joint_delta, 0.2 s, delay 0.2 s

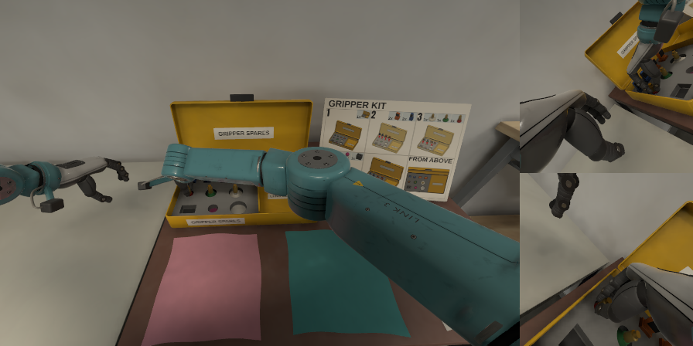R joints 89 -9 -94 49 48 -60 71, 646 93 47, 5 8 -100, 100 4 5, 5, tips 15 36 125, 22 54 126, 4 58 125. L joints 126 49 -140 93 98 -8 10, 629 261 117, 23 -14 -96, -84 48 -27, 50, tips 15 -14 125, 21 -79 126, 4 -80 126. Torso joints 255. Base. Head -14 41. Camera 171 -21 497, 73 -19 -66, -25 -97 0

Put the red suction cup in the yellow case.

R500500500499500501500499t500499500i500501500m500501500 L500500501500500500499499t499500500i500500500m500500500 B500500500 E499500
